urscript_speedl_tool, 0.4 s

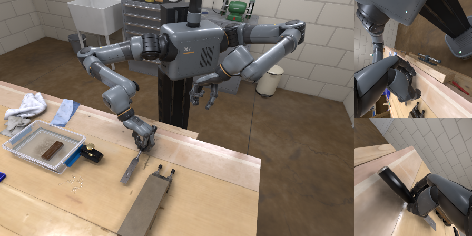R -101 630 524, -1 97 -25, 94 -7 -32, 16, tips 16 29 123, 25 61 125, 6 60 124, -13 40 60. L 125 494 640, -19 87 -46, 76 -17 -63, 39, tips 17 -19 123, 26 -74 125, 6 -74 124, -13 -40 67. Camera 1570, 3 67 74, 100 -5 0

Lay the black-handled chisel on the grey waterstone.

speedl(in_tool([-0.167, 0.096, -0.094, 0.00, 0.00, 0.02]), a=5) # right
rq_move(253) # right
set_thumb([0.000, -0.001, 0.000]) # right
set_index([0.000, 0.000, 0.000]) # right
set_middle([0.000, -0.001, 0.001]) # right
set_ring([0.000, 0.002, -0.003]) # right
speedl(in_tool([0.000, 0.000, -0.001, 0.00, 0.00, 0.00]), a=5) # left
rq_move(151) # left
set_thumb([0.000, 0.000, 0.000]) # left
set_index([0.000, 0.000, 0.000]) # left
set_middle([0.000, 0.000, 0.000]) # left
set_ring([0.000, 0.000, 0.000]) # left
